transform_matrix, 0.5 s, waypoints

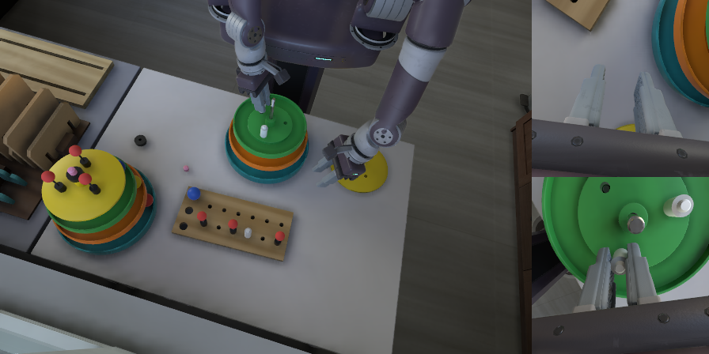R 278 -67 164, 8 24 -97, 94 -34 -1, 16. L 437 114 122, 14 -40 -91, -94 -33 0, 32. Base. Camera 837 -24 887, -44 0 -90, -16 98 8
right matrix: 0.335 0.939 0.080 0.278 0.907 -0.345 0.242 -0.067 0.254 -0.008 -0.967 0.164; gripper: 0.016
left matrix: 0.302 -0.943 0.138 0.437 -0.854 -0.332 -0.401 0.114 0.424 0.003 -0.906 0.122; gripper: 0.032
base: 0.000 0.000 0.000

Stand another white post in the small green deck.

right matrix: 0.335 0.939 0.082 0.278 0.907 -0.345 0.242 -0.067 0.255 -0.007 -0.967 0.153; gripper: 0.009
left matrix: 0.300 -0.944 0.137 0.436 -0.852 -0.330 -0.406 0.114 0.429 0.005 -0.903 0.122
base: 0.001 -0.001 0.000
